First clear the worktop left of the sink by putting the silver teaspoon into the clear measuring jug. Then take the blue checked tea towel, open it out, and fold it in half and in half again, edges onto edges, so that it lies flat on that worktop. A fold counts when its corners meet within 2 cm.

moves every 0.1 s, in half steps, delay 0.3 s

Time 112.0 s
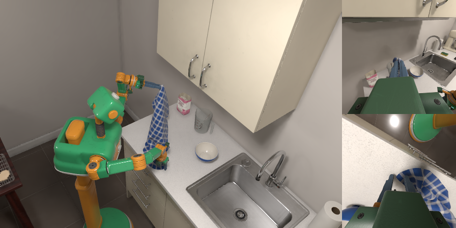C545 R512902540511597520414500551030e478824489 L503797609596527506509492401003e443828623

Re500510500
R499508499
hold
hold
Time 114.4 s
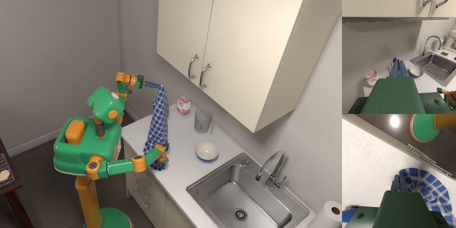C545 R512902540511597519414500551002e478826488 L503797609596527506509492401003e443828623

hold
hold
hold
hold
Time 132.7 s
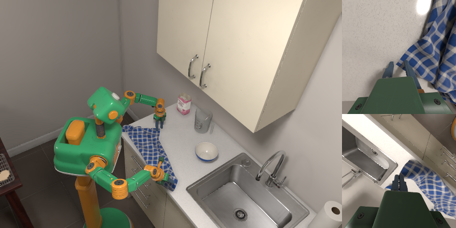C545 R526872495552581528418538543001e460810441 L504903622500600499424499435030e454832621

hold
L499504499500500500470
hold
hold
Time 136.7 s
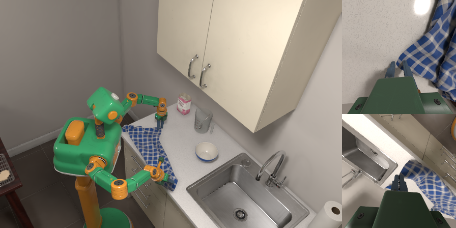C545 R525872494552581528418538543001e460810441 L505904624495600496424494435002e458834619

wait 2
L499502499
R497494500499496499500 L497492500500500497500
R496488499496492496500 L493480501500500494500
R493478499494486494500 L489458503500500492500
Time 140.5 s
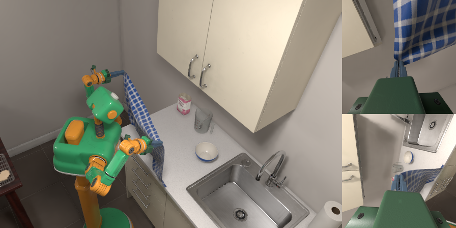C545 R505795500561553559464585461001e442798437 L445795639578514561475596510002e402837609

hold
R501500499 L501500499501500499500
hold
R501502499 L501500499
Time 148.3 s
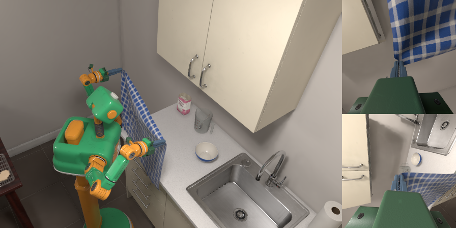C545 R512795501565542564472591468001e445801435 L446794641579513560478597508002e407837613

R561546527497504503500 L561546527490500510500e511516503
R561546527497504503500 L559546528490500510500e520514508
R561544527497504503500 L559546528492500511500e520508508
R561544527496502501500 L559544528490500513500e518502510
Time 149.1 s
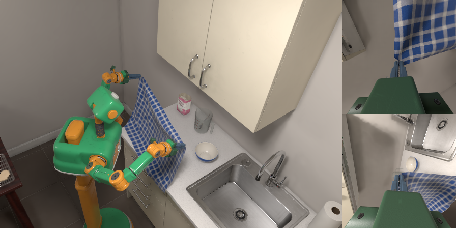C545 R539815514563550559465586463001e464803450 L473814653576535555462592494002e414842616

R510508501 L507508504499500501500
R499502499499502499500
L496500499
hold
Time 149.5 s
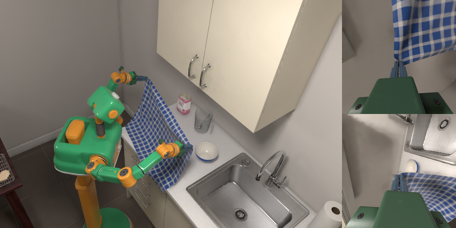C545 R547821518564550558465586464001e468806454 L481821657574540554458590491002e415842617

hold
L499498499
hold
R496498496
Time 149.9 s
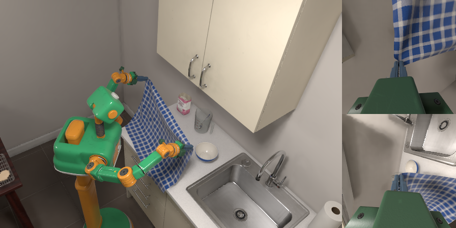C545 R547821518565550557465586464001e468805454 L481821657574541554458590490002e415842617

hold
hold
R496498499
hold
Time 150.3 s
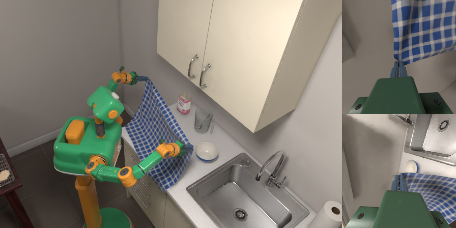C545 R547821518565550557465586464001e468805454 L481821657574541554457590490002e415842617

hold
hold
hold
hold
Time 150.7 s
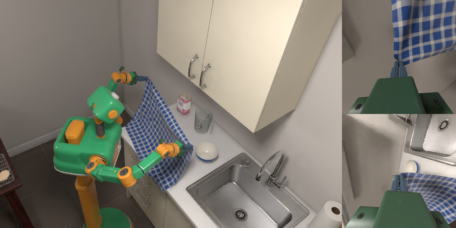C545 R547821518565550557465586464001e468805454 L481821657574541554458590490002e415842617

hold
R499500499
R503500500501500499500 L503500500499498501500
R510500504503500497500 L510500504
R520500508506500494500 L521500510499500501500
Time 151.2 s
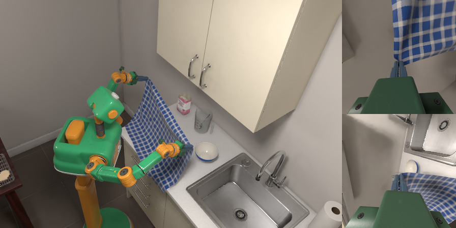C545 R547821518565550557465586464001e468805454 L481821657574541554458590490002e415842617

R530502513507500493500 L530500513500500503500
R534502514507500493500 L533500515500500503500
R533500513506500491500 L531500514499500501500
R524500510504502493500 L521500510
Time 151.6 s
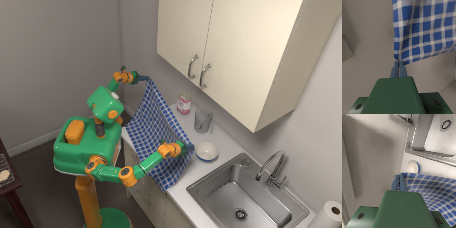C545 R550821519566547559467588466001e470807457 L484821659573542554456589489002e418840618

R514500506504502496500 L511498506
R503498500503500497500 L504498501500500500500
hold
hold
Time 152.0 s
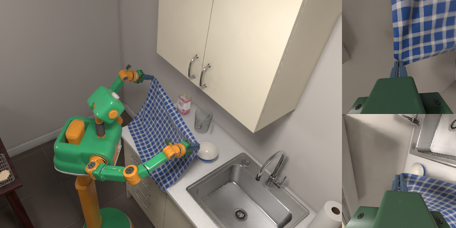C545 R557821523568542560471591470001e473810461 L491821662572544553455589488002e421837620

hold
hold
hold
L494498497
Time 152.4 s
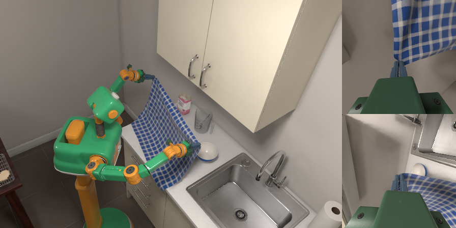C545 R557821523568541561472591470001e473811461 L491821662572544553455588488002e421837620

hold
L494498497
hold
hold
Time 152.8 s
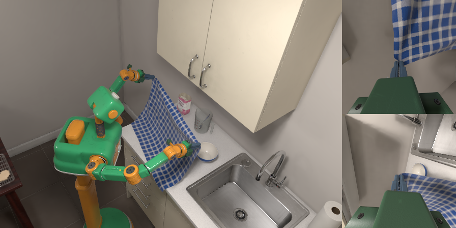C545 R558821523568541561472591470001e473811461 L491821662572544553455588488002e421837620

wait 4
R500500500501500499500
R504500501503500497500
R508498503504500496500
R507498501
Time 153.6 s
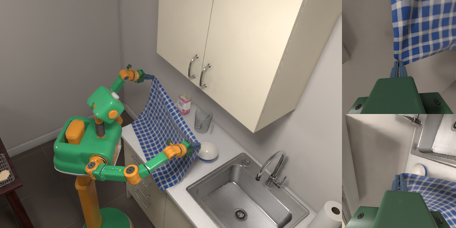C545 R558821523568541561472591471001e474811461 L491821662572544553455588488002e421837620

R503500500501500496500
hold
hold
hold
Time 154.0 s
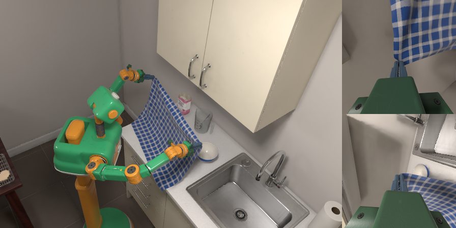C545 R560821524569538562474593472001e474812462 L491821662572544553455588488002e421837620

hold
hold
hold
hold
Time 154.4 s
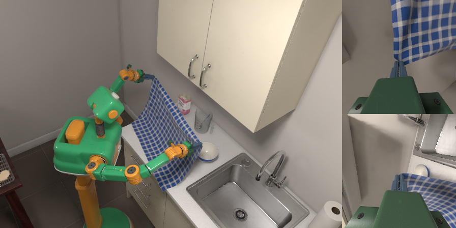C545 R560821524569537562475593472001e474812462 L491821662572544553455588488002e421837620

hold
R499498499 L497498500
R500500500 L499500501
R501502501 L499502501
R503506503 L500506503
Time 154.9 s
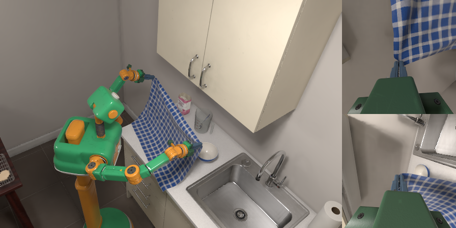C545 R560821524569537562475593472001e474812462 L491821662572544553455588488002e421837620

R503512503 L503512503499500501500
R503528503 L510528507497500506500
R504546504501500499500 L518544513494500509500
R507562507503500497500 L527560515492500511500e511504503
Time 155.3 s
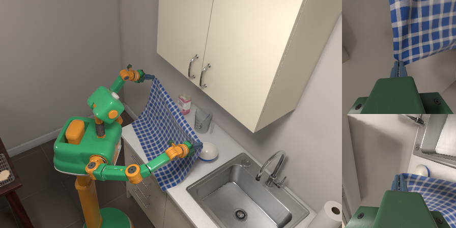C545 R561822525569537562475593472001e475813464 L492822663572544553455588488002e421837620

R507572507 L528570517490498513500e516502504
R500576503501500499500 L521574515490498516500e511502503
R490572499503498497500 L506574508489500517500
R472564492e490516470 L482566496489502520500
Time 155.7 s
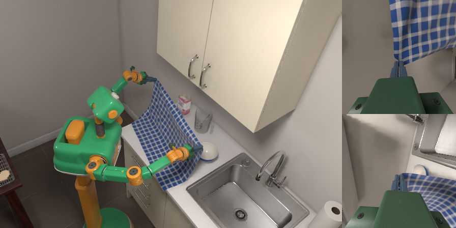C545 R563833526570536562476593474001e477820463 L497833666569552551449584484002e423838620

R455556483500496500500e484494462 L462558485489506523500
R441544478500496500500e480474458 L445546476490510527500
R431536479501494501500e477444475 L436538473492512531500
R425532476503494503500e476432485 L433534471493514533500
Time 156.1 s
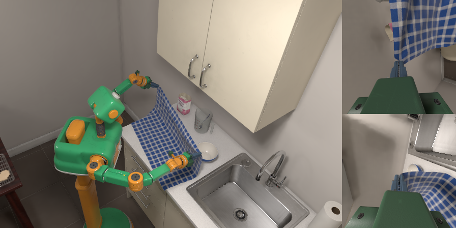C545 R560848526570534563477594475001e475823457 L497848668562564546438576478002e421838620

R428534471503496503500e476458479 L433534471493516533500
R435538472501496501500e477498463 L438538472493518530500
R439540476503494500500e479526456 L442540473493520530500
R443542478504492499500e476546451 L445544473494522531500
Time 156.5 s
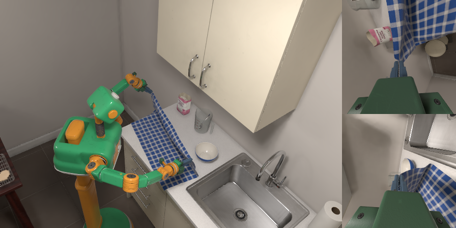C545 R547856520568533566478594475001e470812451 L484856662550578537422559481002e417838618

R446544478503492497500e472560449 L446546475494522528500
R452546478503492497500e469568455 L450548479494524528500
R456550479504494496500e466574461 L455550480493524527500e499502499
R465554482506494494500e472568475 L462552485494526525500e493498496
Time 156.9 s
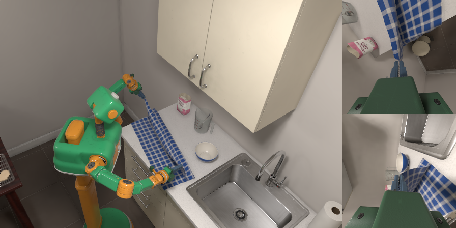C545 R535865515565531569479595477001e464821441 L472865657537589526409540491002e413838616

R470556485506494494500 L467556487494526523500e494494497
R472558489506492494500 L470556487493526521500e501500501
R473554490506492494500 L475552489493524521500
R480542492504494496500 L482540490496518516500
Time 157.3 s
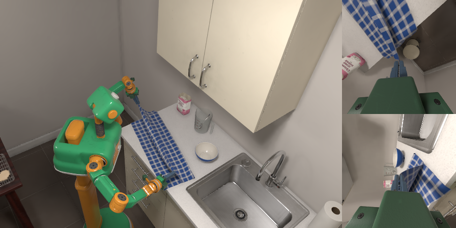C545 R527876511563526573483597480001e459834435 L463876653523596516403522508002e411838615

R486528494501496499500 L487526493497512511500
R491514494e499510501 L492512497
Re496506499
R499500499500500500500 L497498497500502500500
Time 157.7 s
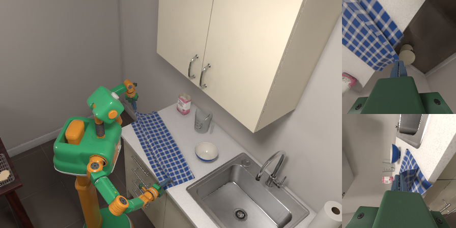C545 R522886509560521577487598483001e459839437 L459887652512599509403510522002e412838616

hold
hold
hold
hold
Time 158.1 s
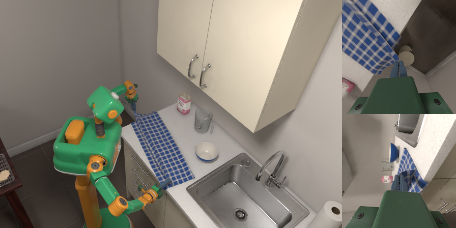C545 R522887509560521577487598483001e459840437 L458887651511599508403509524002e412837616

R497498497
hold
hold
hold
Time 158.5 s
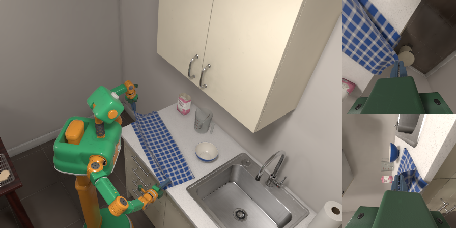C545 R522887509560521577487598483001e458840437 L458887651511599508403509524002e412837616

hold
hold
hold
hold
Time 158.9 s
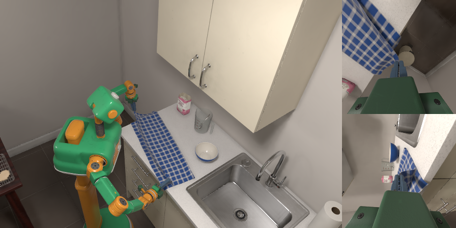C545 R522887509560521577487598483001e458840436 L458887651511599508403509524002e412837616

hold
hold
hold
hold
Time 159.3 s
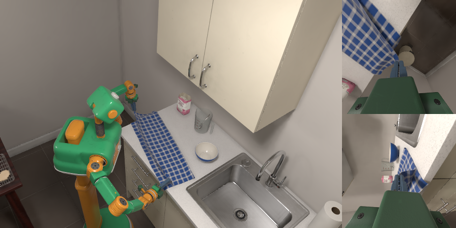C545 R522887509560521577487598483001e458840436 L458887651511599508403509524002e412837616

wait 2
R503486500 L501486501501498499500
R510468504500502500500 L508470503503496497500
R520442506499506501500 L516446504503494494500
R528422508496508501500 L521428507503490492500
R537412514494510503500e503464497 L531418511504488490500e524462515
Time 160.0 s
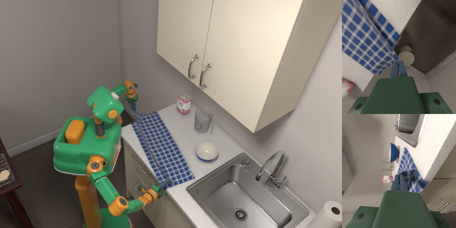C545 R523885509560522577487598483001e458838436 L459885652511599509403509523002e413836616

R544412521496508504500e507480501 L541418515504488490500e531452517
R554420528497506503500 L555426521506488489500
R565420534499506501500e553408555 L567430527506486486500e557464517
R575432532497510500500e553412566 L572438532506484486500e562466514
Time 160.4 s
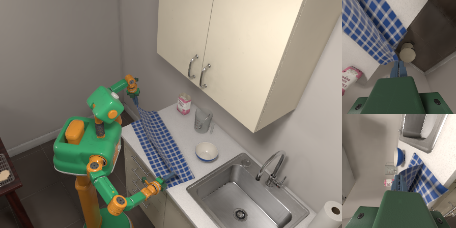C545 R530869512564526572483597480001e459832435 L465870654516598512402514516002e418829619

R579442531497510500500 L576446534506484486500
R584458529497508500500 L578458532506484483500
R585468528497508497500 L579466531507484482500
R579486525 L572482529507486484500
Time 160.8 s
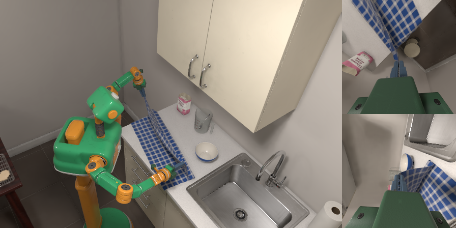C545 R544855519567529568481596478001e469818447 L479857660523596517403522507002e432822622

R569500521500506497500 L561494527507490487500
R550518513 L544506521504492490500
R528528506 L525512511503494494500
R504526496 L500512503503498497500
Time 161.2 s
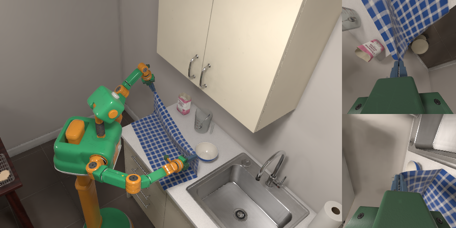C545 R561849527569530566481595477001e477826461 L495851667531592522405532498002e448824622

R482518487 L479508490503502500500
R452508478501500499500 L450506476499506504500
R428506468501498499500 L428510465496510510500
R412510464501496501500 L412514458493512513500
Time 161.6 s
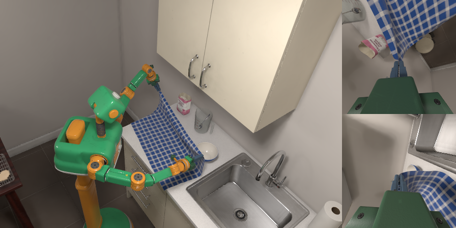C545 R566853529570529565481595477001e477831464 L500854669533591525406535496002e445823622

R405516462503494503500 L407520455493514516500
R408526462504492501500 L409530458492516517500
R416536465506490500500 L415540461492516517500
R435538472504490499500 L432540466494514514500
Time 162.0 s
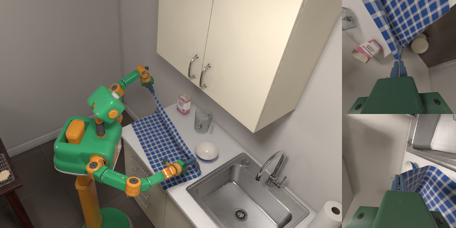C545 R551856521569529566481596478001e471821449 L485856663528594522404528502002e428820621

R452534480503492497500 L449534475497512511500
R460532486503492497500 L460530480496510510500
R463534486504492499500e450598476 L463532483494508509500
R469538480501494499500e441616486 L465534485496508507500
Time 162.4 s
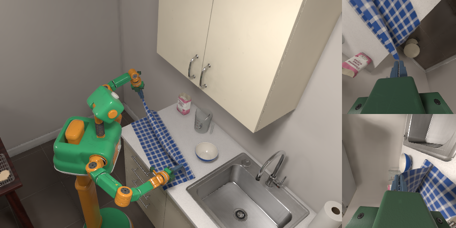C545 R536863515565526571483597480001e462829438 L470864655521597515402519511002e416821618

R469538480503494497500e445598499 L467536485497510508500
R473538482503496497500e453574507 L472536486497510508500
R470544487504494496500e455570517 L472544486497510508500
R469554486504492496500e452574526 L470554485497510508500
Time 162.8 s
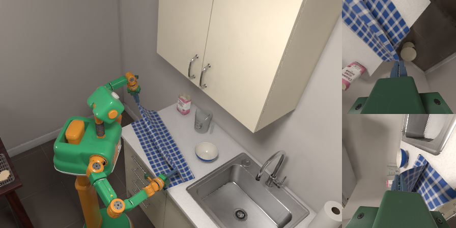C545 R529870512562524575485597482001e451849435 L463871652516598511402514517002e412823616

R472552486506492494500e455564528 L472550486497510508500
R477538489504494496500e469544526 L477534489497508506500
R486522492e483524517 L486520492499506504500
L494508497499502501500
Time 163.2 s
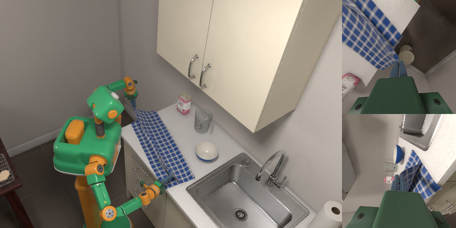C545 R523880509559519579488598484001e441864439 L457881649511599508403508524002e409826615

L499500499
hold
hold
hold
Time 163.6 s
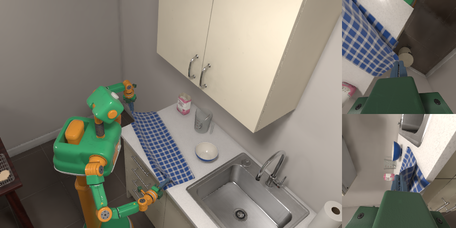C545 R521884508557517580490598486001e439867441 L454885649509599506404507527002e409826615

hold
hold
hold
hold
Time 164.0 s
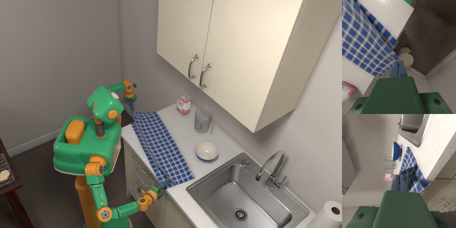C545 R521884508558518580490598486001e439867441 L455885648508599506404507527002e409826615

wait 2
R504488501500502500500 L504488501501498499500
R514472506499504501500 L514472506503494497500
R525448511496506504500 L525450511504490493500
R537430514494510506500 L537434517506488489500
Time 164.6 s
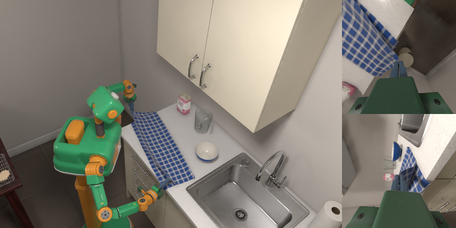C545 R521884508558518580490598486001e439866441 L455885649509599506404507527002e409826615

R547420518494512506500 L547424521506486486500
R554418520496512504500 L555424527506484486500
R561422524494512503500 L564428529506484486500
R569428527494514503500 L571432531507484484500
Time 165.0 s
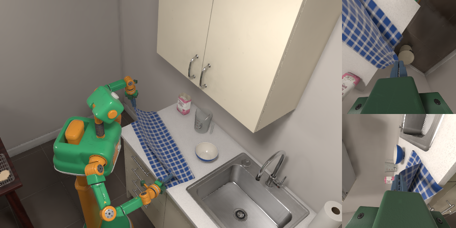C545 R527872511561523576486597482001e450854437 L461873652514599510403511520002e413822617

R575438527496514501500 L575440532507484484500
R576448528497510500500 L576448534507484484500
R579460531499508501500 L581460535506484483500
R578474532500506500500 L579470534507484482500
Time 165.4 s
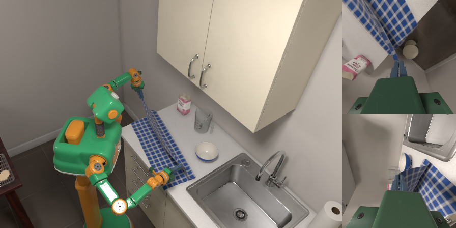C545 R541856518566528570482596479001e464847444 L475859658521596516402520509002e426819621

R565488528 L564484527506488486500
R548500520500504497500 L545494520504492490500
R537506514 L534500517503492492500e537504494
R527518510500502500500 L525508511
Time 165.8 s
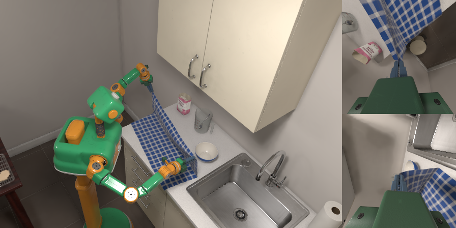C545 R558849525569530566481595477001e474841458 L492851665529593522405530499002e441820622

R517528508 L516510507503496494500
R501528501 L501508499504500496500e490504504
R483524492 L484512490501502499500e470504504
R460526480503498500500 L459524479499506504500
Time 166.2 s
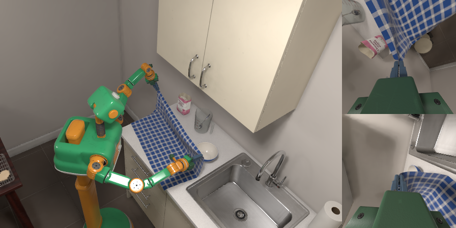C545 R566851528570529565481595477001e477841468 L499852669532592524406534496002e447820622

R442530473504496499500 L439532470496508510500
R428536471504494499500 L425540465494512514500
R424540469503492500500 L421542463494514517500
R424544469504492501500 L422544465493516518500
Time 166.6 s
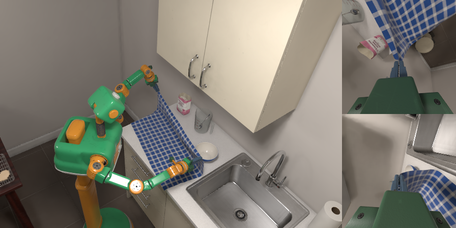C545 R562857526570529566481596478001e473846460 L496856667533591524406534498002e436819622

R425546471506490500500 L424546466493516518500
R428550473504490499500 L428550468494516517500
R432552475506488497500 L432552469494516517500
R435556475506488497500 L436556471494516517500
